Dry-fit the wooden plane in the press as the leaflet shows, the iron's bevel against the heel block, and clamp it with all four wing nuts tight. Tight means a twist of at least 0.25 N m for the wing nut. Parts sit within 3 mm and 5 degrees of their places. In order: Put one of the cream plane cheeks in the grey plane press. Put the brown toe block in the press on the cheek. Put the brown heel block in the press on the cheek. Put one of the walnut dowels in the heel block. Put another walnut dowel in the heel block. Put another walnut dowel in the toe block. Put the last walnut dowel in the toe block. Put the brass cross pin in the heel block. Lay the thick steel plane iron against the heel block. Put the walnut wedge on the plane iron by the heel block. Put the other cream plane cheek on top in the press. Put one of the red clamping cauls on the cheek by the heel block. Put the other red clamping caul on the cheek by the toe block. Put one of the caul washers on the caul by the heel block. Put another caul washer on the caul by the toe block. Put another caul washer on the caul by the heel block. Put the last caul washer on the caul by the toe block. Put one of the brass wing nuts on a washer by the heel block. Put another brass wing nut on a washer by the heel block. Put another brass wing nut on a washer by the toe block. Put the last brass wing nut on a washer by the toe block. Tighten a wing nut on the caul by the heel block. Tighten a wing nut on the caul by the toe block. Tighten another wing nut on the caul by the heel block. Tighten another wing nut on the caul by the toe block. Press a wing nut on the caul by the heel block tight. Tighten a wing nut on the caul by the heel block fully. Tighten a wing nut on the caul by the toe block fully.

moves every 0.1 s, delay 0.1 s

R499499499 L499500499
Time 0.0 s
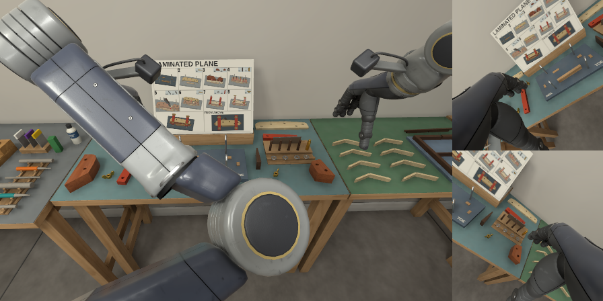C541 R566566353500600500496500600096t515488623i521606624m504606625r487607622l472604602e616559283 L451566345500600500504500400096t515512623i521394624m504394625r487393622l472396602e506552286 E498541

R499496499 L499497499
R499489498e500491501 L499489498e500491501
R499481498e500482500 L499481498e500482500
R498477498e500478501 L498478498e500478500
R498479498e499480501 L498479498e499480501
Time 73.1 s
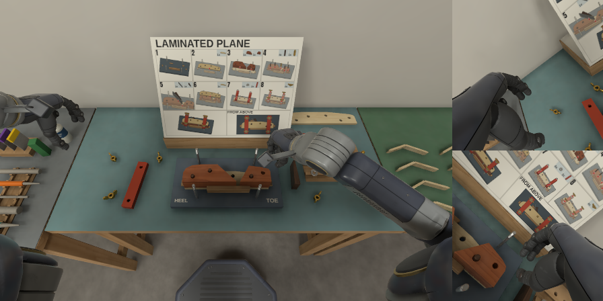C557 R536631335500600501481499598019t515530625i523563625m507564625r490540566l478538559e605602270 L405603337500600500500500400067t515494625i524412625m507412626r490459566l478461560e378587246 E500557

R552500511501505500500e517488468
R552502511501504500500e513488470
R551503510501504500500e510489473
R551504510501505500500e507490478
R551505510501505500500e506490482
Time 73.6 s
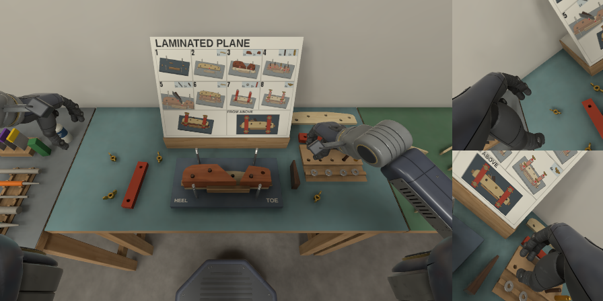C557 R565632341500600502489498599019t515530625i523563625m507564625r490540566l478538559e614595252 L405603337500600500500500400067t515494625i524412625m507412626r490459566l478461560e378587246 E500557

R552506511501505500500
R551507510501505500500
R548507509500504500500
R540507508500503500500
R531508506501503499500
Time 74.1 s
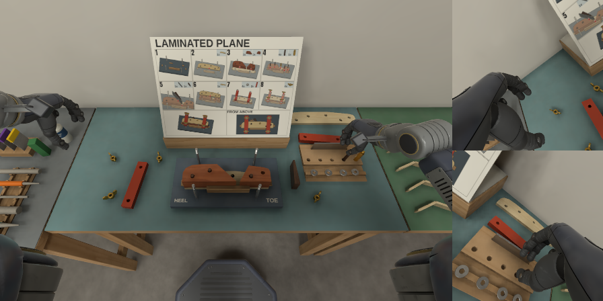C557 R592636347499600503498497600019t515530625i523563625m507564625r490540566l478538559e616591245 L405603337500600500500500400067t515494625i524412625m507412626r490459566l478461560e378587246 E500557

R519511503e500500499
R507513501
R501508499
R499502499
hold
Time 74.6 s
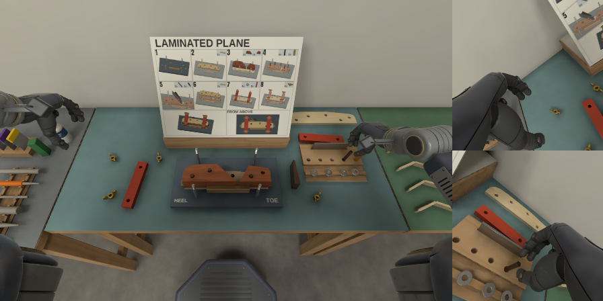C557 R599641349500600504500496600019t515530625i523563625m507564625r490540566l478538559e616591244 L405603337500600500500500400067t515494625i524412625m507412626r490459566l478461560e378587246 E500557

hold
R500506499500501500500
R500511499
R499513499
R500512500
R500507500
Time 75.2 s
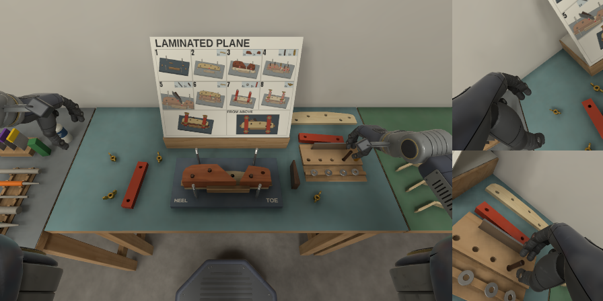C557 R599645349500600503500497600019t515530625i523563625m507564625r490540566l478538559e615594244 L405603337500600500500500400067t515494625i524412625m507412626r490459566l478461560e378587246 E500557

R499502499
hold
hold
R501500499t500505500i500496500m500496500
R501501499t500506500i500495500
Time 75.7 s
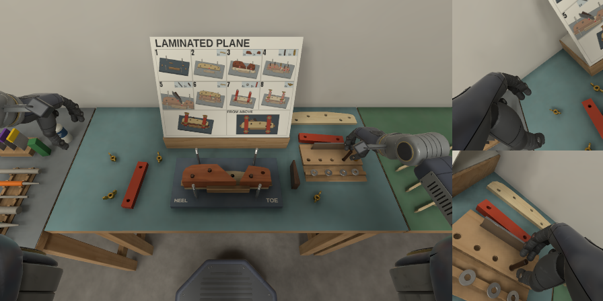C557 R599647349500600504500496600019t515530625i523563625m507564625r490540566l478538559e614595244 L405603337500600500500500400067t515494625i524412625m507412626r490459566l478461560e378587246 E500557

Rt500506500i500495500m500495500
Rt500506500i500495500m500495500
Rt500505500i500495500m500495500
Rt500505500i500495500m500495500
Rt500501500i500494500m499500500
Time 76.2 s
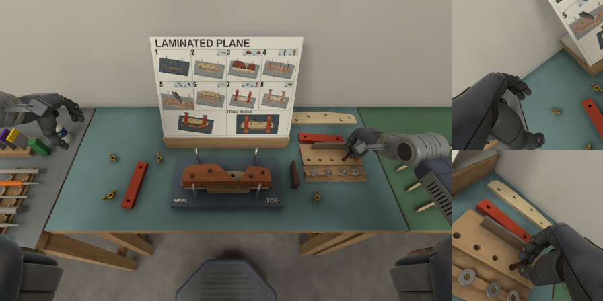C557 R599647349500600504500496600004t515538625i524556626m507557625r490540566l478538559e614595244 L405603337500600500500500400067t515494625i524412625m507412626r490459566l478461560e378587246 E500557

Rt501506498i500498499m500499499
Rt501511496i499497498m500497498r500500497l501501498
R500498499t501510497i499499498l501501497
R500491499t500507498i499498499m500495498r500500497
R499483499i499497499r500500497l500500498
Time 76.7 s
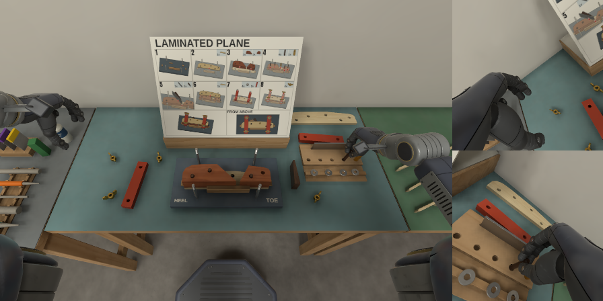C557 R599647349500600503500497600001t515540624i524555625m507557625r490540564l479539557e614595244 L405603337500600500500500400067t515494625i524412625m507412626r490459566l478461560e378587246 E500557

R492483497i499496499r500500497l500500498
R484486495
R473487492r500501498l500501498e500500500
R463486489t501507498m499495498r500501498e498502502
R456486487t501508498e496506505
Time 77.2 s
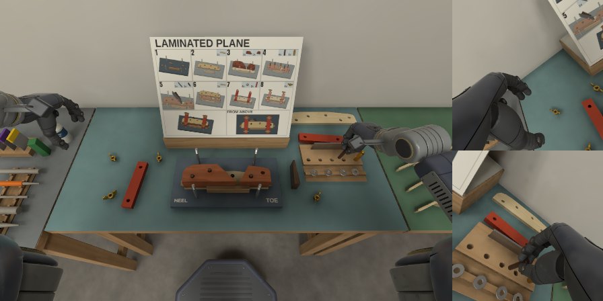C557 R590639347500600504501496600001t515540625i524554625m507557625r490541560l478540554e615593244 L404603337500600500500500400067t515494625i524412625m507412626r490459566l478461560e378587246 E500557

R453486487t501509497r500501498l500501499e495509509
R452486486m500495498l500501498e494510514
R452486486r500501498e494510518
R452487487e493510524
R452488487e490510529
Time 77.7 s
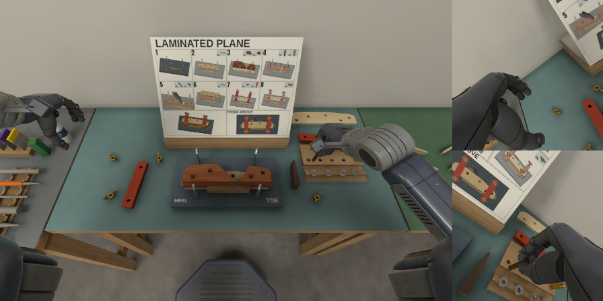C557 R564631340500600504501496600000t515540624i524554625m506557625r490542557l478541552e612598250 L405603337500600500500500400067t515494625i524412625m507412626r490459566l478461560e378587246 E500557

R452488486e488510534
R452488486e485511538
R454489486e480510541
R456491487e477508541
R463493489e478506535
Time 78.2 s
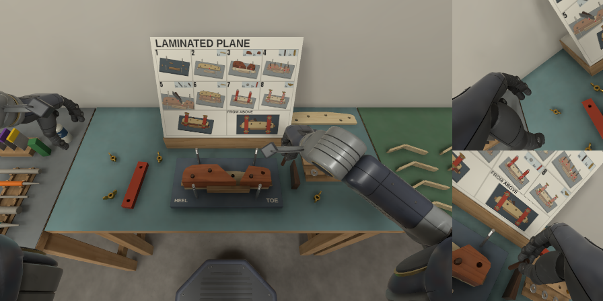C557 R538625333500600504501496600000t515540624i524554625m506557625r490542557l478541552e604604269 L405603337500600500500500400067t515494625i524412625m507412626r490459566l478461560e378587246 E500557

R472497492e481504526
R484504495
R494510497
R500508498500499501500
R501503499
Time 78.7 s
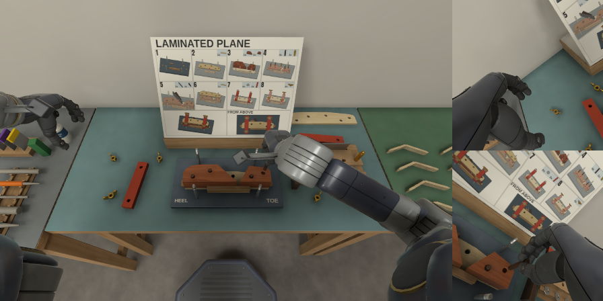C557 R527626330500600503500497600000t515540624i524554625m506557625r490542557l478541552e596606279 L405604337500600500500500400067t515494625i524412625m507412626r490459566l478461560e379587245 E500557

hold
hold
R499503498499500499500
R498507498t500508498m500494498r499501499
R498508498
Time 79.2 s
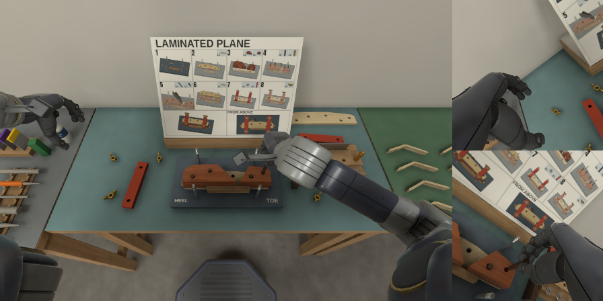C557 R527628330501600503500497600000t515540624i524554625m506557625r490542557l478541552e596607278 L405604337500600500500500400067t515494625i524412625m507412626r490459566l478461560e379587245 E500557

R500507498
R501507499
R501509499
R501511499
R501513499
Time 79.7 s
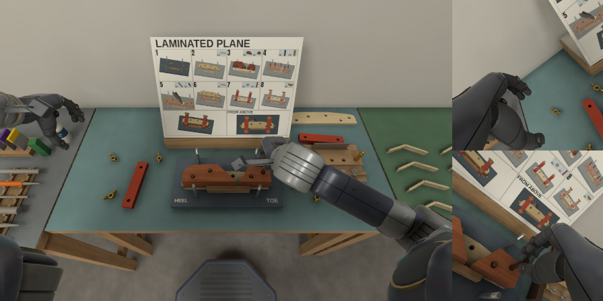C557 R526633329501600503500497600001t515540625i524554625m507557626r490543556l478541552e596608276 L405604337500600500500500400067t515494625i524412625m507412626r490459566l478461560e379587245 E500557

R501514499
R501514499
R501511499
R501509499e501499500
R501507500e501498501
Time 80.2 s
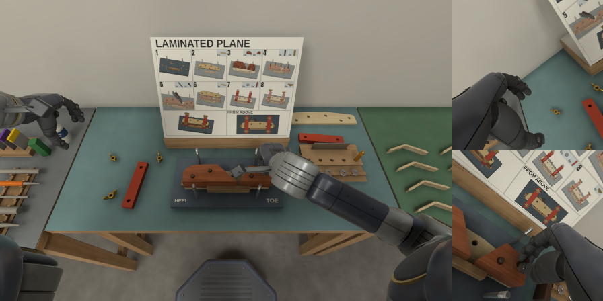C557 R526640329501600503500497600001t515540625i524554625m507557626r490543556l478541552e597609273 L405604337500600500500500400067t515494625i524412625m507412626r490459566l478461560e379587246 E500557

R501504500
R501501499500500500500
hold
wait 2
Rt500504499i500498500m500497499
R501499499t501500500i500499500m500499500
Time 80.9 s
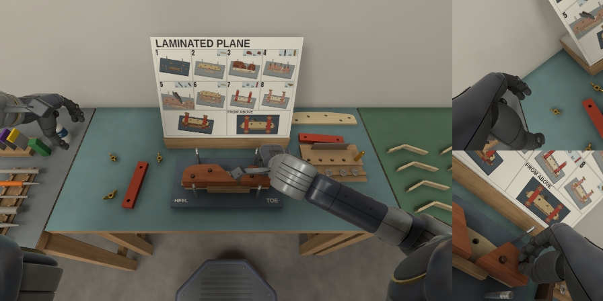C557 R526641329501600502500498600001t515540625i524554625m507556626r490543556l478541552e598609273 L405604337500600500500500400067t515494625i524412625m507412626r490459566l478461560e379587246 E500557

R501498499t500498500i500502500m500502500
R500496499t500497500i500503500m500503500
R500490499t500497500i500505500m500504500
R501486498t500492500i500508500m500508500r500499502l500500502
R505491491499500500500t500492499m500505499r500498504l501498503
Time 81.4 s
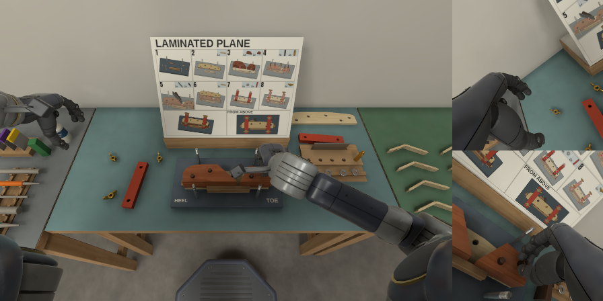C557 R526639329501600502500498600007t515536625i524557626m507559626r490543556l478541552e597609273 L405603337500600500500500400067t515494625i524412625m507412626r490459566l478461560e378587246 E500557

R508498485498500501500t500495499r500499503l501497504
R506503489r501497504l500499503
R503507495r501498504l500500502
R501509499l500500502
R500507500r500500502
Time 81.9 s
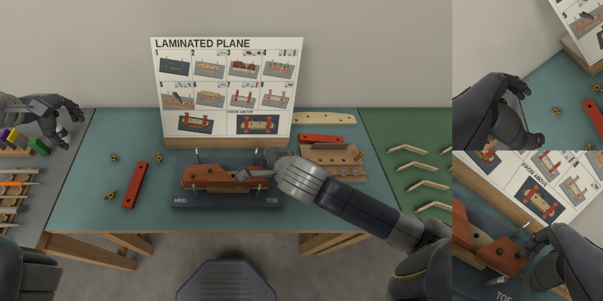C557 R528639325500600501500499600019t515530624i524564626m507564625r491539563l478539556e599608270 L405603337500600500500500400067t515494625i524412625m507412626r490459566l478461560e378587246 E500557

R500504499499500500500r500500502l501500502
Ri500501500
Rr500501501l500500502
Ri500502500r499501501
R501502499t500498500i500505500m500502500l500500501
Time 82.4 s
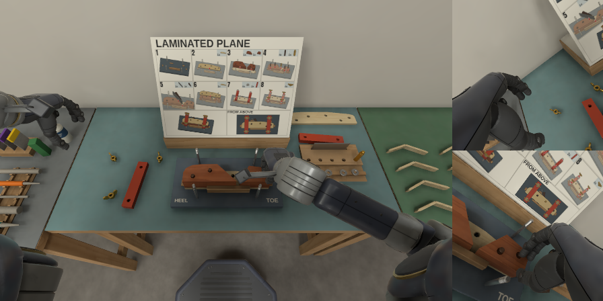C557 R528640326500600501500499600018t515530624i524562625m507564625r491539565l479539558e600608270 L405604337500600500500500400067t515494625i524412625m507412626r490459566l478461560e379587246 E500557

R504498499i500506501
R509493501
R521491505i500502501
R533494508i500499500
R542496511i500498500e527478476
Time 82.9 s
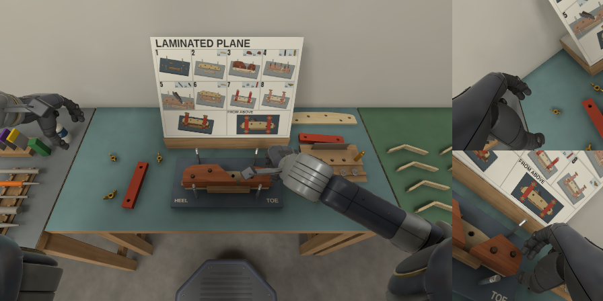C557 R533637327500600500500500600024t515528624i523568626m507566625r490540566l479539559e602606267 L405604337500600500500500400067t515494625i524412625m507412626r490459566l478461560e379587245 E500557

R548497513e526475473
R550498513e522476471
R549499513e518478473
R549499514e515479477
R549499514e513479481
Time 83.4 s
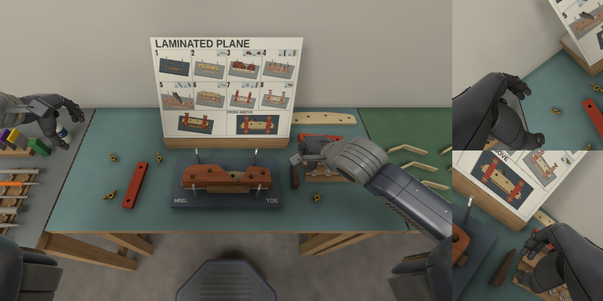C557 R558637334500600500500500600023t515528624i523566626m507566625r490540566l479539559e615594253 L405604337500600500500500400067t515494625i524412625m507412626r490459566l478461560e378587246 E500557

R549500513e511480484
R549500513e509482487
R549500513e507483491
R549501513e506484495
R548502513e505487499
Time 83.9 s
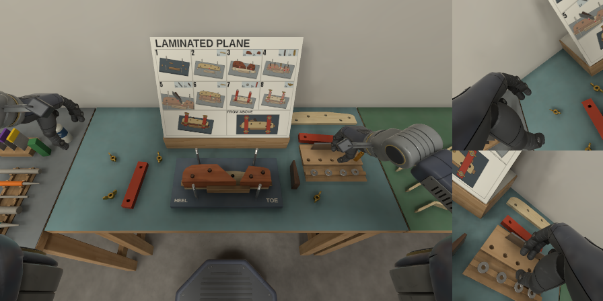C557 R585637342500600500500500600023t515528624i523566626m507566625r490540566l479539559e620583245 L405603337500600500500500400067t515494625i524412625m507412626r490459566l478461560e378587246 E500557

R545502512e504490502
R538502510e502495503
R529504508e501498504
R516508504e500501503
R506512501
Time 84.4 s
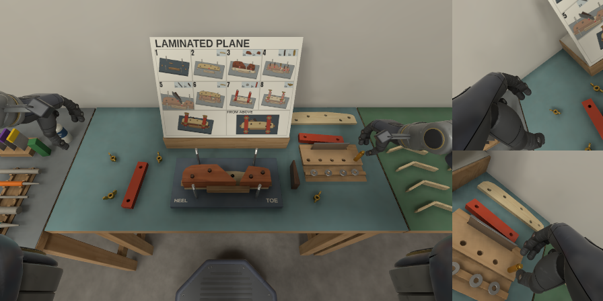C557 R607638348500600500500500600023t515528624i523566626m507566625r490540566l479539559e622578246 L404603337500600500500500400067t515494625i524412625m507412626r490459566l478461560e378587246 E500557

R501508499
hold
R500500499
hold
R499501499
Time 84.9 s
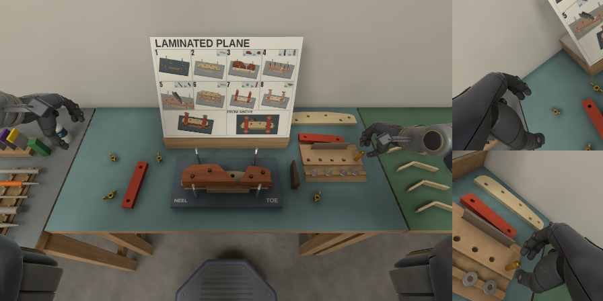C557 R609642349500600500500500600023t515528624i523566626m507566625r490540566l479539559e622579246 L405603337500600500500500400067t515494625i524412625m507412626r490459566l478461560e378587246 E500557

R499505499
R499510499
R500513499
R500513499
R499512499
